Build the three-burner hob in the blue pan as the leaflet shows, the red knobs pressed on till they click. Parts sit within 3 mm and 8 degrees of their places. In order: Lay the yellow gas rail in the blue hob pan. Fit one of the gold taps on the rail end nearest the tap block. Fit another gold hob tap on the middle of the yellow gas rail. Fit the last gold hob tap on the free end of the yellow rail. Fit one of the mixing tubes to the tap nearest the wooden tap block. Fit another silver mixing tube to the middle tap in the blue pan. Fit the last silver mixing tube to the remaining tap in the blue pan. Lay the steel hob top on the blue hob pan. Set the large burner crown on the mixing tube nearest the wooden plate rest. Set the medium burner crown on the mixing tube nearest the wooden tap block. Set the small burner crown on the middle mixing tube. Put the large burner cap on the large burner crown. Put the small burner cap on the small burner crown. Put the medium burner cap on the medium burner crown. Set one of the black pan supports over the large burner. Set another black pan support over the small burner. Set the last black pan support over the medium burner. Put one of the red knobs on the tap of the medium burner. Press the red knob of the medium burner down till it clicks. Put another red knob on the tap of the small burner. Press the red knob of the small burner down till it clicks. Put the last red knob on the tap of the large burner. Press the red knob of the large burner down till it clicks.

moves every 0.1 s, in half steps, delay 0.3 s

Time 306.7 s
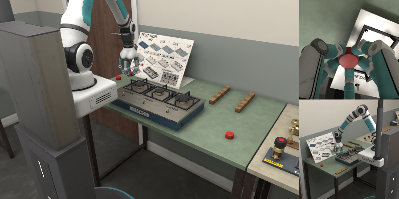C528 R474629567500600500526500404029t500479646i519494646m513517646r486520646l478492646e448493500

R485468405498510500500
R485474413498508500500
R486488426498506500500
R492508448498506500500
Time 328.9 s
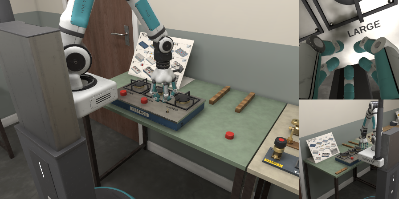C528 R519633492499600500457500410040t500472647i526492647m516522646r484522646l474492647e461487471

R588512447498516498500
R588512447500518498500
R586512447500518500500
R586512447498518498500
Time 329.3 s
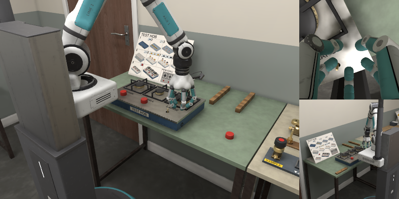C528 R538635480500600500445500416044t500470647i528491647m518524647r482524647l472491647e474492468

R586512447498518498500
R586510447500516498500
R588510447500516498500
R586512447500518498500
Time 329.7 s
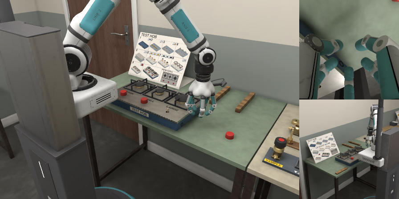C528 R558638469500600500434500425044t500470647i528491647m518524647r482524647l472491647e487500464

R584512449500518500500
R565516458500514500500
R539526475
R514524490498502498500
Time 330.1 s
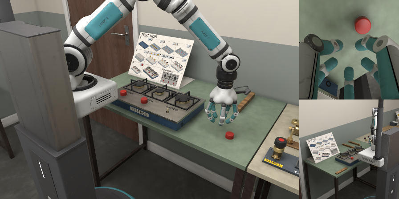C528 R577641457500600500425500434044t500470647i528491647m518524647r482524647l472491647e498511459

R502510498
R498500500
hold
hold
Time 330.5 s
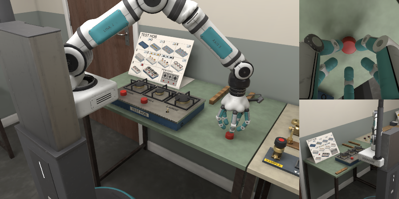C528 R585646453499600500422499438044t500470647i528491647m518524647r482524647l472491647e505520456

hold
hold
R494496502
hold
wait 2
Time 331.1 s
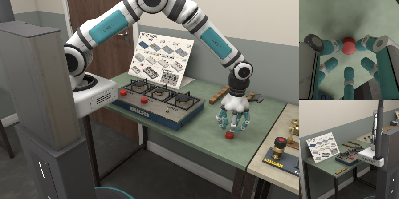C528 R585646453500600499422499438044t500470647i528491647m518524647r482524647l472491647e506520456

R500514500
R500528500502502498500
R498532500
R496528500
